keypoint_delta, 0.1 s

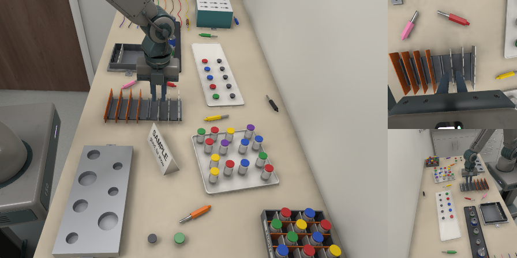R -65 531 634, 0 100 1, 100 0 5, 16. Camera 587, 5 72 69, 100 -7 0

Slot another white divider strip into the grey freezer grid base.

R500512500500500500500500500
